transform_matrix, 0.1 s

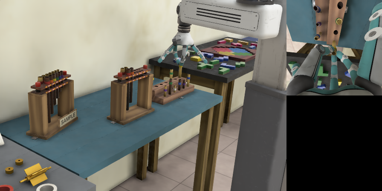R 649 -316 748, 1 0 -100, 84 -54 1, 10, tips 0 -13 147, 112 -36 130, 7 10 147, -8 11 147, -113 -37 129. Base. Camera -609 1001 1223, 71 -61 -34, -64 -77 5
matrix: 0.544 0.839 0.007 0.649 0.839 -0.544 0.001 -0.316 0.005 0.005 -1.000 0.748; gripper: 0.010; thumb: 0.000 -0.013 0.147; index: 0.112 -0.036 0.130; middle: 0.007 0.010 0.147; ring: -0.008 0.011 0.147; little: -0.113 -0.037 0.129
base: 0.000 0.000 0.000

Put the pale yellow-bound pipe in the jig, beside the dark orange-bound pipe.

matrix: 0.544 0.839 0.007 0.649 0.839 -0.544 0.001 -0.316 0.005 0.005 -1.000 0.747; gripper: 0.000; thumb: 0.000 0.000 0.138; index: 0.106 -0.034 0.135; middle: 0.001 0.001 0.139; ring: -0.001 0.001 0.139; little: -0.106 -0.035 0.134
